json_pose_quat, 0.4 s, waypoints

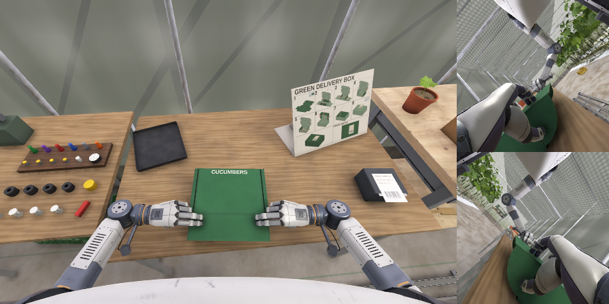R 335 -122 866, 13 76 -64, -15 65 74, 57, tips 16 11 125, 24 84 125, 7 83 125, -10 41 66, -21 39 59. L 335 117 865, 12 -76 -64, 16 65 -74, 57, tips 15 -12 125, 23 -84 126, 6 -83 125, -10 -40 66, -21 -39 59. Base. Head 0 53. Camera 123 0 1523, 61 0 -79, 0 -100 0
{"right": {"position": [0.335, -0.122, 0.866], "rotation": [0.092, -0.041, 0.904, 0.415], "gripper": 0.057, "thumb": [0.016, 0.011, 0.125], "index": [0.024, 0.084, 0.125], "middle": [0.007, 0.083, 0.125], "ring": [-0.010, 0.041, 0.066], "little": [-0.021, 0.039, 0.059]}, "left": {"position": [0.335, 0.117, 0.865], "rotation": [0.089, 0.045, 0.905, -0.414], "gripper": 0.057, "thumb": [0.015, -0.012, 0.125], "index": [0.023, -0.084, 0.126], "middle": [0.006, -0.083, 0.125], "ring": [-0.010, -0.040, 0.066], "little": [-0.021, -0.039, 0.059]}, "base": [0.000, 0.000, 0.000], "head": [-0.001, 0.918]}

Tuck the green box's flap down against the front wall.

{"right": {"position": [0.336, -0.118, 0.861], "rotation": [0.089, -0.043, 0.885, 0.456], "gripper": 0.054, "thumb": [0.015, 0.012, 0.125], "index": [0.024, 0.082, 0.125], "middle": [0.006, 0.081, 0.126], "little": [-0.022, 0.040, 0.059]}, "left": {"position": [0.336, 0.114, 0.860], "rotation": [0.086, 0.047, 0.884, -0.458], "gripper": 0.041, "thumb": [0.016, -0.019, 0.124], "index": [0.023, -0.082, 0.125], "middle": [0.006, -0.080, 0.124], "ring": [-0.010, -0.040, 0.064], "little": [-0.021, -0.039, 0.057]}}
